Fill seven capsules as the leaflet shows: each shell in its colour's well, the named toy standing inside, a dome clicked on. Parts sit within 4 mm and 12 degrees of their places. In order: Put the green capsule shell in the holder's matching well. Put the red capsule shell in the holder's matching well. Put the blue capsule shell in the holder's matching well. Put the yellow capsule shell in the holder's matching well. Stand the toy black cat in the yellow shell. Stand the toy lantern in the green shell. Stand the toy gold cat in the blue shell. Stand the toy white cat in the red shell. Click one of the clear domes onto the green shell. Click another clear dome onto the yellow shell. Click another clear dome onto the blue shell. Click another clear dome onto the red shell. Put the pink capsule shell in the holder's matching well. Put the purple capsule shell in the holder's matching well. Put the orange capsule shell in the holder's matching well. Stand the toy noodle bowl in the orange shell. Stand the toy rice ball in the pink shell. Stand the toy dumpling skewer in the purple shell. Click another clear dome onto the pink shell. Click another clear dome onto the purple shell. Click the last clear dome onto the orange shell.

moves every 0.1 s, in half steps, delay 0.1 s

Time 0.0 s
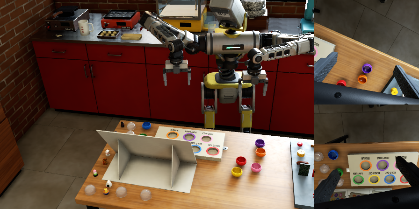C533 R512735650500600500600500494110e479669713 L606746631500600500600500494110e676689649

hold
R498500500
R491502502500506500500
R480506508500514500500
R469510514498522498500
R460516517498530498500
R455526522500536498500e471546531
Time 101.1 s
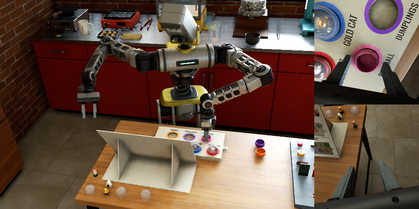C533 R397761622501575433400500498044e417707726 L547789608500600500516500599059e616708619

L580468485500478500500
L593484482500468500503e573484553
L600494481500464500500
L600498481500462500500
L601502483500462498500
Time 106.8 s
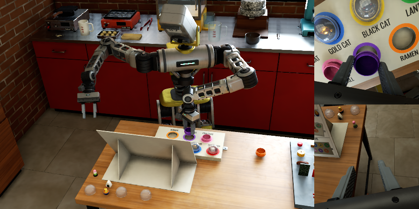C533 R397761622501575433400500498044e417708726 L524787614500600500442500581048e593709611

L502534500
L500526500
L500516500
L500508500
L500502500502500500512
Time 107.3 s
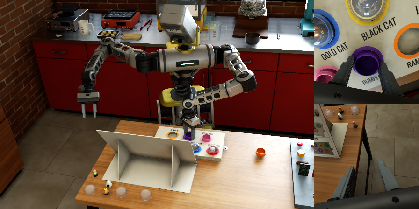C533 R397761622501575433400500498044e417708726 L524794614500600500442500581048e592714611

L500500500
hold
hold
L500498500
L500482500
L504464499
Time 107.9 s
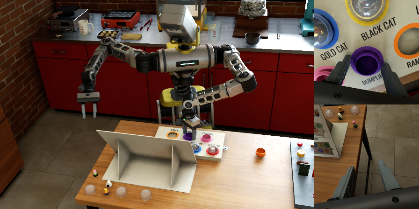C533 R397761622501575433400500498044e417708726 L524793614500600501442499581060e592714611

L529452489
L556452476500500500503
L578468466
L591486463
L595496462
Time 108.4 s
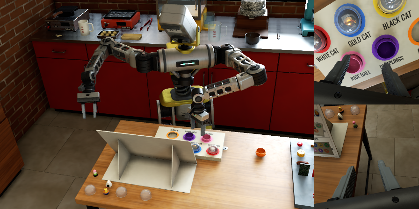C533 R397761622501575433400500498044e417708726 L538783608500600500442500581063e604707614

L596500460500500498503e576488537
L596500460
L596500460
L596500460
L596500460500500500503
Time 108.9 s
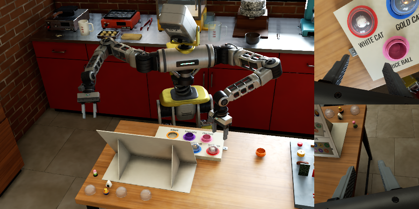C533 R397761622501575433400500498044e417708726 L564783598500600501442500581066e625706624

L595500462
L595502462
L596504460e534500535
L596508460e527500530
L593512461e518504522
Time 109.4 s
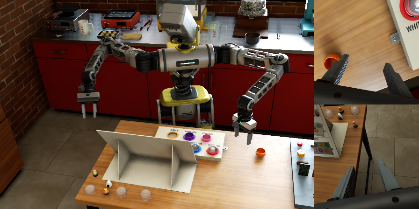C533 R397761622501575433400500498044e417707726 L590783587500600501442499581069e637707635

L587514464
L569512471
L547510481498500500500
L522506490
hold
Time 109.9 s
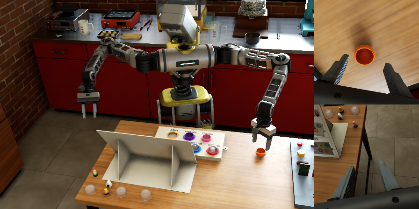C533 R397761622501575433400500498044e417708726 L609786579500600500442500581069e641709640

L500500498
hold
L500504500
L500518500
L500532500
L500538498
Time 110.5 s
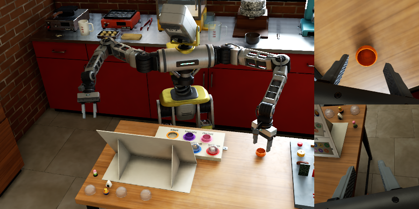C533 R397761622501575433400500498044e417708726 L609789579500600500442500581069e641710639

L500536498500500500496
L500528500
L500518500
L500508500
hold
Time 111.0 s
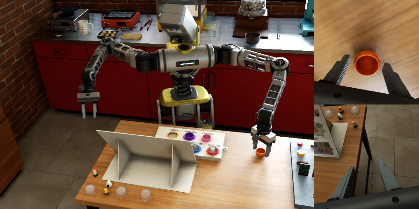C533 R397761622501575433400500498044e417708726 L609797579500600500442500581065e639713638

hold
L500498500500500500477
hold
L500500500
hold
L500490500
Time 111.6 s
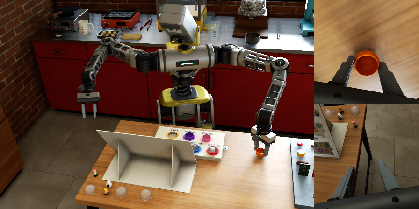C533 R397761622501575433400500498044e417708726 L609797579500600500442500581048e639713638

L500472500
L485454505500500500490
L460446517
L434454526
L416472532e485478483
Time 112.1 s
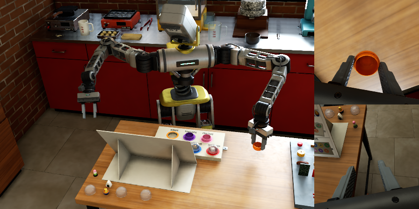C533 R397761622501575433400500498044e417708726 L603787581500600500442500581048e640710639

L405488536
L403498536
L403502538
L403500538
L403500538
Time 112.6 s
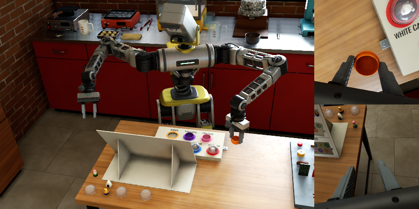C533 R397761622501575433400500498044e417707726 L578784591500600500442500581048e634707632

L405500538
L405500536e438494455
L403500536
L403500538
L403502538
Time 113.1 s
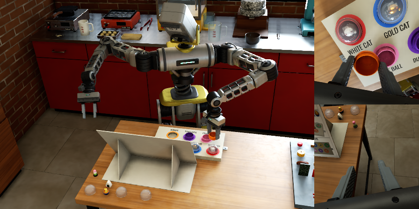C533 R397761622501575433400500498044e417707726 L551784601500600500442500581048e619706620

L403500536
L403500536
L405500538
L405500538
L405500536e402506489
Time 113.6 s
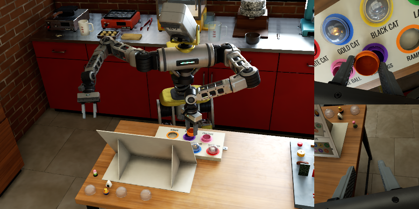C533 R397761622501575433400500498044e417707726 L525784611500600500442500581048e596709612

L406500534e403506495
L418500531e420504501
L440500525e438502504
L465500513e465504503
L485498505
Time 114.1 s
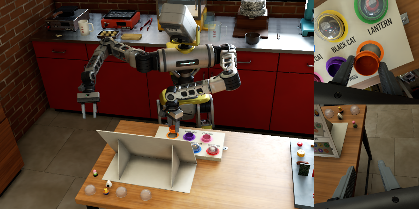C533 R397761622501575433400500498044e417707726 L504785620500600500442500581048e573710611

hold
hold
hold
L502518500
L502534502
L500538502
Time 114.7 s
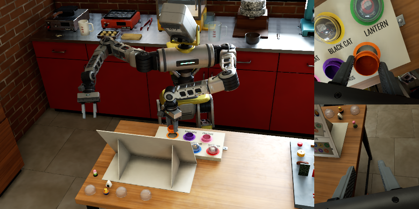C533 R397761622501575433400500498044e417707726 L503786620500600500442500581048e572711611

L500534500
L500526500
L502516500
L500508500
L500502500500500500512
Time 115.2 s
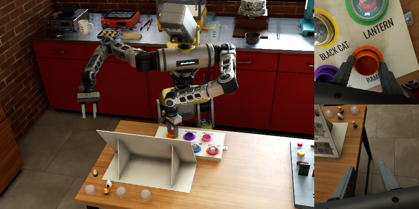C533 R397761622501575433400500498044e417707726 L503794620500600500442500581048e570715611

hold
hold
hold
L500498498
L500482500
L502460500
